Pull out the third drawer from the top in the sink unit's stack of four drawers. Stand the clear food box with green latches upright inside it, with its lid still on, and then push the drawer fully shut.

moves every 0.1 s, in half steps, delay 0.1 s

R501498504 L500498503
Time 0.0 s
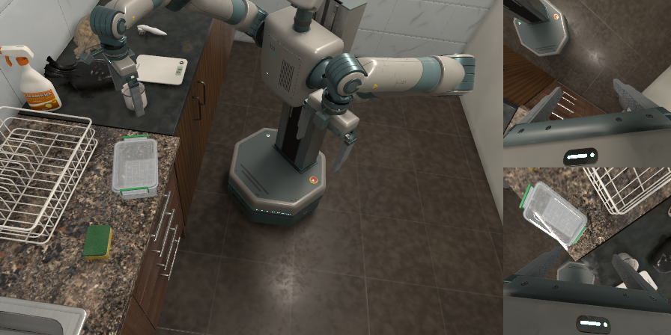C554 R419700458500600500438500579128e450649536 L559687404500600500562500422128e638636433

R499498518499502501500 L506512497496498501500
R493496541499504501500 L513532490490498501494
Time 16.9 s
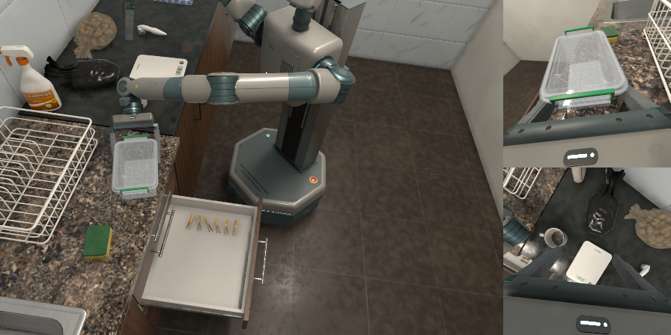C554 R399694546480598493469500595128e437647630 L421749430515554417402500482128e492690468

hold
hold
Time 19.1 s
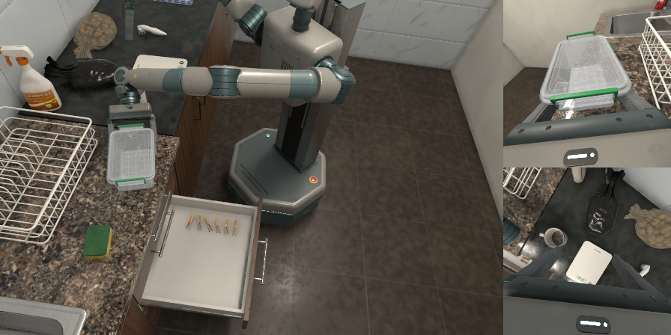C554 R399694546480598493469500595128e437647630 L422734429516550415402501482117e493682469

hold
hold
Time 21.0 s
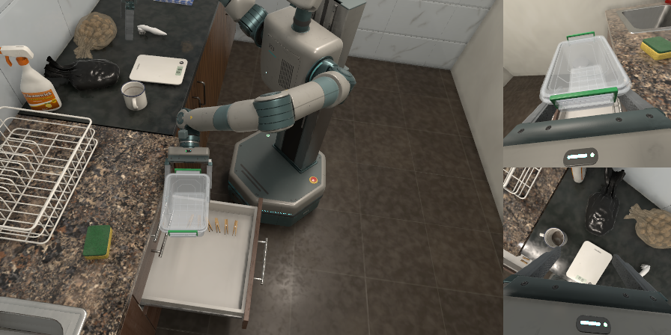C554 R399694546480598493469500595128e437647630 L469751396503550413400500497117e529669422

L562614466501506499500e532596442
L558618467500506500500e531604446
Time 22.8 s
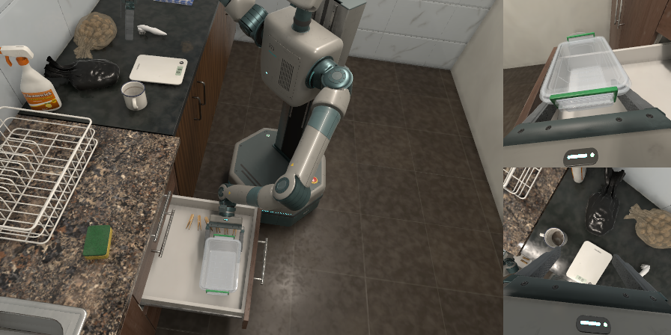C554 R399694546480598493469500595128e437647630 L496838382495550414400500507117e552746409

L500548500
L500542503
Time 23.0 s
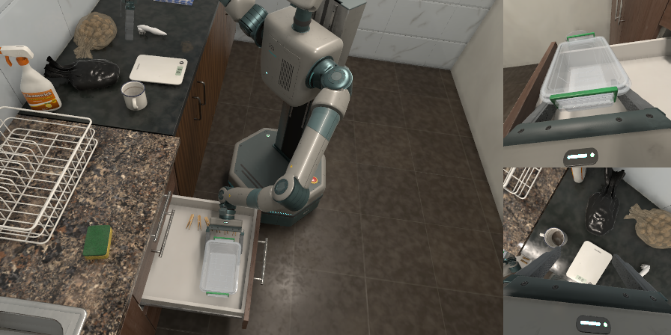C554 R399694546480598493469500595128e437647630 L496842382494550414400500507117e551749410

L501538501
L501532501
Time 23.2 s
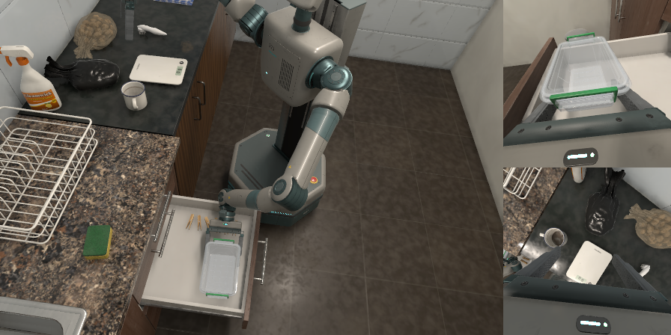C554 R399694546480598493469500595128e437647630 L496846382494550414400500507117e551751412

L501520501
hold
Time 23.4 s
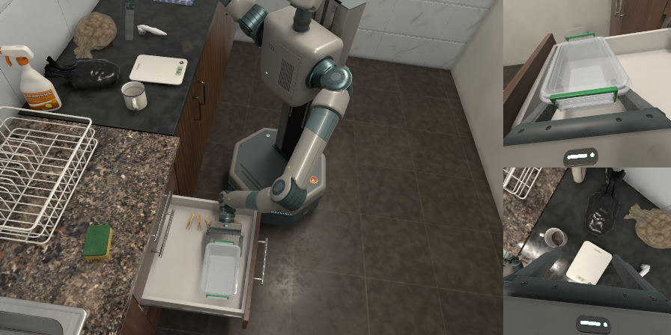C554 R399694546480598493469500595128e437647630 L496849382494550414400500507117e550753413

hold
hold
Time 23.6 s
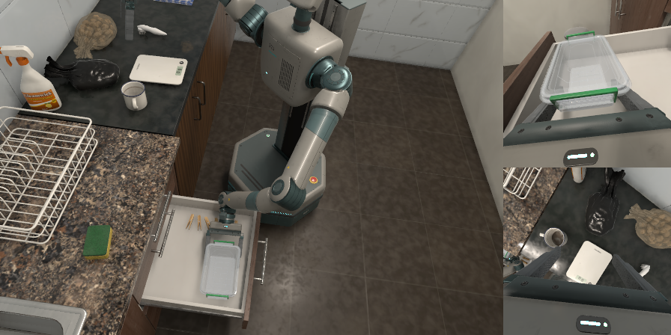C554 R399694546480598493469500595128e437647630 L496849382494550413400500507117e550753413

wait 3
L500498500
hold
hold
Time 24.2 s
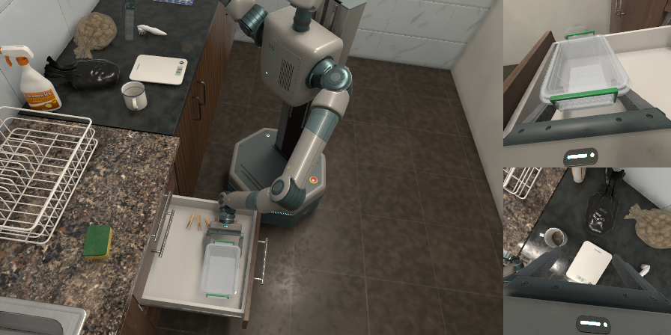C554 R399694546480598493469500595128e437647630 L496849382494550414400500507117e550753413

L500498500500500500511
hold
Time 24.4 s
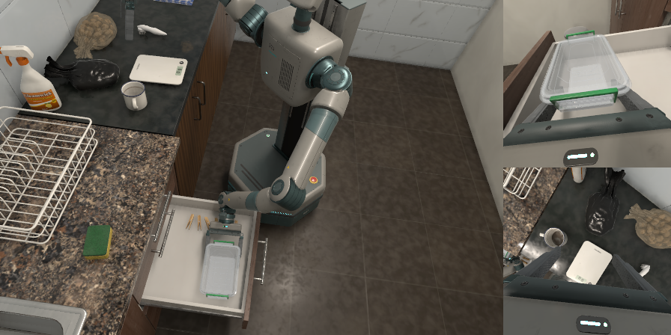C554 R399694546480598493469500595128e437647630 L495849382494550414400500507128e550753413

hold
hold
L501496507504500501500
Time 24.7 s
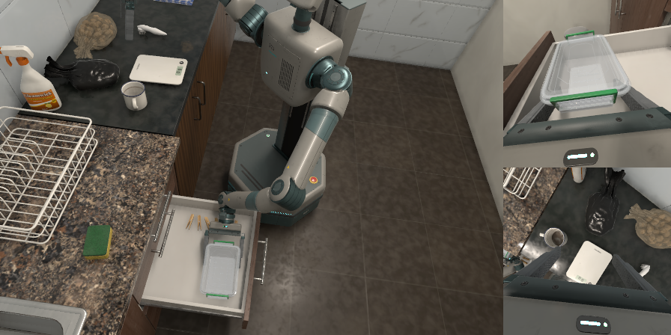C554 R399694546480598493469500595128e437647630 L495849382494550414400500507128e550753413

L501494521513502501500
L503486540523502500500
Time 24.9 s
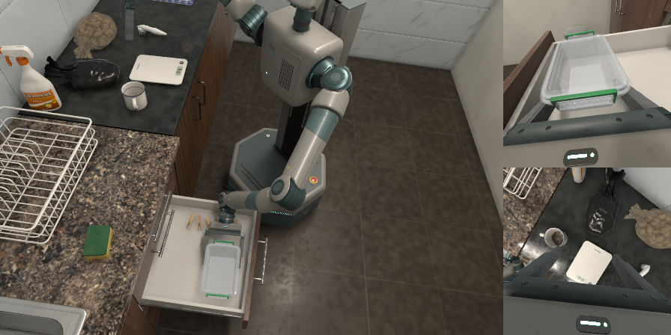C554 R399694546480598493469500595128e437647630 L495849383494552415400500507128e551753412

L503478557530500499500
L504470564531500497500
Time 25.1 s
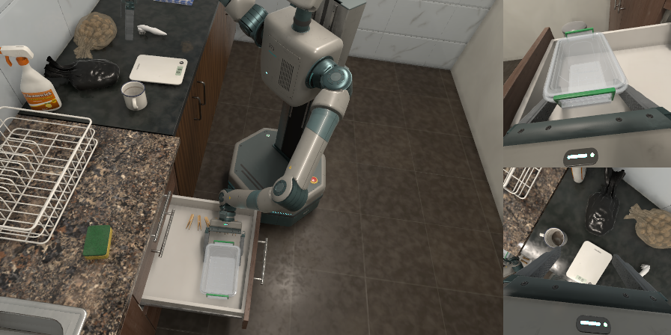C554 R399694546480598493469500595128e437647630 L496848387494558419400500508128e553750410

L506462565528500497500
L506456562524500499500
